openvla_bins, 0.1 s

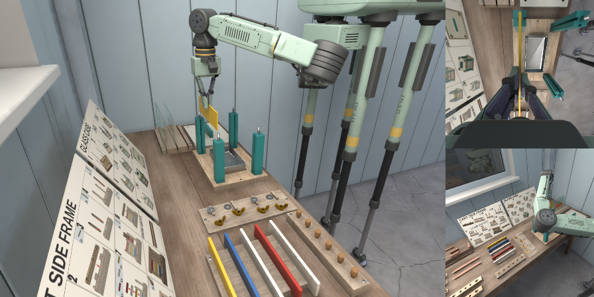R -52 -154 897, 1 89 45, 94 -16 31, 3. Base. Camera 1252, -1 -89 -45

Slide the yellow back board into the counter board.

128 132 130 128 128 128 1 128 128 128
